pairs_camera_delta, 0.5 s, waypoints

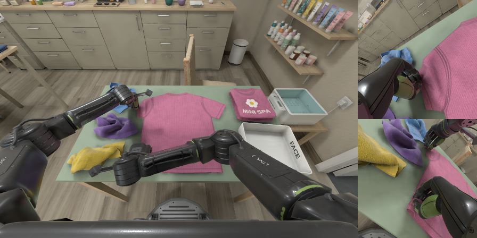R -164 176 579, 0 62 79, -13 -78 61, 2, tips 17 46 118, 21 61 123, 4 64 123, -12 65 122, -28 67 110. L -235 -61 764, 0 61 79, 25 77 -59, 0, tips 17 -47 118, 20 -60 123, 4 -64 123, -12 -65 122, -28 -68 109. Base. Head 0 52. Camera 579, 0 -61 -79

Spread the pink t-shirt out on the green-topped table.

R: position x=+1 y=+3 z=+2 rotation rx=+0.3 ry=+0.0 rz=-0.4 grip=+5 thumb thumb_x=-1 thumb_y=-9 thumb_z=+4 index index_x=+0 index_y=-1 index_z=+1 middle middle_x=+0 middle_y=-2 middle_z=+1 ring ring_x=+0 ring_y=-6 ring_z=+0 little little_x=+0 little_y=-6 little_z=+0 | L: position x=+0 y=+4 z=+2 rotation rx=-0.7 ry=-0.1 rz=+0.0 grip=+7 thumb thumb_x=-1 thumb_y=+9 thumb_z=+4 index index_x=+0 index_y=-1 index_z=+1 middle middle_x=+0 middle_y=+2 middle_z=+1 ring ring_x=+0 ring_y=+6 ring_z=+0 little little_x=+0 little_y=+5 little_z=+0 | base forward=+0 left=+0 turn_left=+0.1
